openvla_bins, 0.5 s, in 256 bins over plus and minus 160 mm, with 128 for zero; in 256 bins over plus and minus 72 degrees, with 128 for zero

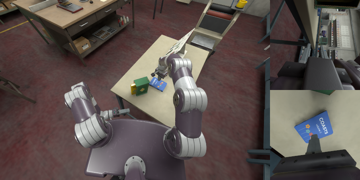R 222 -99 915, 7 47 88, -67 -63 39, 0. L -58 174 834, 97 -14 20, 12 -41 -90, 32. Base. Camera 1627, 0 -51 -86

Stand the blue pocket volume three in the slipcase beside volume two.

145 132 150 128 126 124 0 130 138 131 119 135 117 86 128 128 128
